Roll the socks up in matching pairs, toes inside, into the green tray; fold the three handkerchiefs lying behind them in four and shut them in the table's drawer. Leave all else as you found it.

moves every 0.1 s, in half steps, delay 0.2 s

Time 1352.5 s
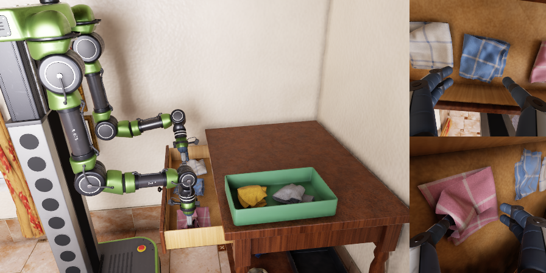C526 R473720513505585553509447584079t500451646i512547646m488547647e390644477 L464699582507600501507500400089t500554646i512447647m488448647e374644586

R503500507500498498500
R505498507501498496500
R505498505
R507496505499498494500
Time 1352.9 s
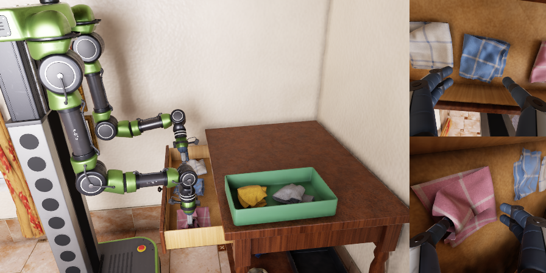C526 R474720515505585553509447584079t500451646i512547646m488547647e391644477 L464699582507600501507500400089t500554646i512447647m488448647e374644586

R509496505499496494500
R509496505
R512496504499496496500
R510496502501496496500
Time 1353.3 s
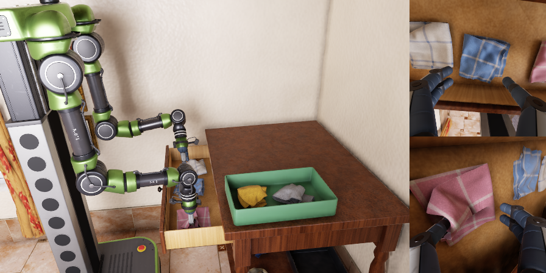C526 R475720516507585552506447585079t500451646i512547646m488547647e391644477 L464699582507600501507500400089t500554646i512447647m488448647e374644586

R510496502501496494500
R508496501501496492500
R508496501499496492500
R508496499499494492500
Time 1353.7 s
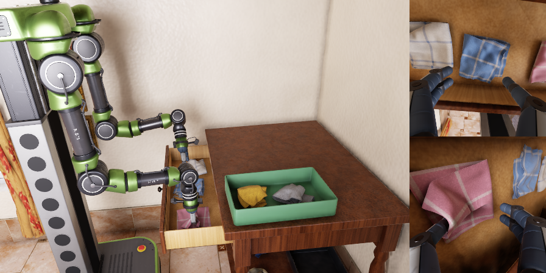C526 R477719516508585553503447585079t500451646i512547646m488547647e392644478 L464699582507600501507500400089t500554646i512447647m488448647e374644586

R508496499499494492500
R509496497499494492500
R507496497499494494500
R507496495499494494500
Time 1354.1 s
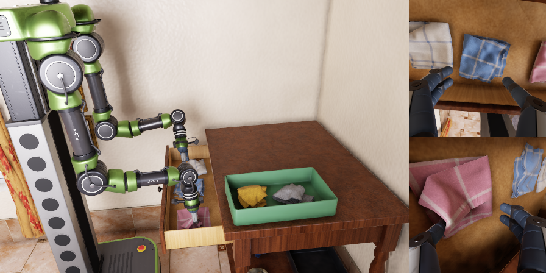C526 R478719517510584553498447585079t500451646i512547646m488547647e392644478 L464699582507600501507500400089t500554646i512447647m488448647e374644586

R507496497501496494500
R505498497
R502498498501498496500
hold
